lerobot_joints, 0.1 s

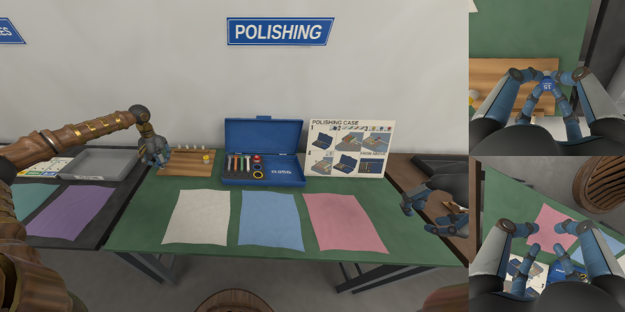R joints 107 90 -68 133 105 -106 -42, 359 -529 1079, 0 0 -100, 34 94 0, 50, tips 0 -35 179, 34 0 179, 0 34 179, -34 0 179. L joints 61 91 -94 93 90 -86 -12, 709 424 913, 0 0 -100, -71 71 0, 27, tips 0 24 178, 23 0 178, 0 -23 179, -24 0 178. Torso joints 245. Base. Camera 119 3 1498, 75 3 -66, 4 -100 0
{"right_j1.pos": 106.6, "right_j2.pos": 90.3, "right_j3.pos": -68.0, "right_j4.pos": 132.8, "right_j5.pos": 105.4, "right_j6.pos": -105.7, "right_j7.pos": -41.7, "right_grip.pos": 25, "right_thumb_x.pos": 0.0, "right_thumb_y.pos": -35.1, "right_thumb_z.pos": 179.1, "right_index_x.pos": 34.1, "right_index_y.pos": 0.0, "right_index_z.pos": 178.9, "right_middle_x.pos": 0.0, "right_middle_y.pos": 34.1, "right_middle_z.pos": 178.9, "right_ring_x.pos": -34.1, "right_ring_y.pos": 0.0, "right_ring_z.pos": 178.9, "left_j1.pos": 60.7, "left_j2.pos": 90.8, "left_j3.pos": -93.9, "left_j4.pos": 93.4, "left_j5.pos": 90.3, "left_j6.pos": -85.7, "left_j7.pos": -12.3, "left_grip.pos": 14, "left_thumb_x.pos": 0.0, "left_thumb_y.pos": 23.6, "left_thumb_z.pos": 178.2, "left_index_x.pos": 22.6, "left_index_y.pos": 0.2, "left_index_z.pos": 178.4, "left_middle_x.pos": 0.1, "left_middle_y.pos": -22.9, "left_middle_z.pos": 178.7, "left_ring_x.pos": -24.0, "left_ring_y.pos": 0.5, "left_ring_z.pos": 178.4, "t1.pos": 245.2, "forward.pos": 0.0, "left.pos": 0.0, "turn_left.pos": 0.0}

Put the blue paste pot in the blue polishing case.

{"right_j1.pos": 106.6, "right_j2.pos": 90.3, "right_j3.pos": -68.0, "right_j4.pos": 132.8, "right_j5.pos": 105.4, "right_j6.pos": -105.7, "right_j7.pos": -41.7, "right_grip.pos": 25, "right_thumb_x.pos": 0.0, "right_thumb_y.pos": -35.1, "right_thumb_z.pos": 179.1, "right_index_x.pos": 34.5, "right_index_y.pos": 0.0, "right_index_z.pos": 179.1, "right_middle_x.pos": 0.0, "right_middle_y.pos": 34.5, "right_middle_z.pos": 179.0, "right_ring_x.pos": -34.5, "right_ring_y.pos": 0.0, "right_ring_z.pos": 179.0, "left_j1.pos": 60.6, "left_j2.pos": 92.5, "left_j3.pos": -91.2, "left_j4.pos": 93.4, "left_j5.pos": 92.3, "left_j6.pos": -88.3, "left_j7.pos": -12.1, "left_grip.pos": 6, "left_thumb_x.pos": 0.0, "left_thumb_y.pos": 12.4, "left_thumb_z.pos": 172.1, "left_index_x.pos": 5.4, "left_index_y.pos": 0.1, "left_index_z.pos": 169.0, "left_middle_x.pos": 0.2, "left_middle_y.pos": -5.7, "left_middle_z.pos": 169.3, "left_ring_x.pos": -6.8, "left_ring_y.pos": 0.4, "left_ring_z.pos": 169.9, "t1.pos": 245.2, "forward.pos": -0.1, "left.pos": 0.0, "turn_left.pos": 0.0}
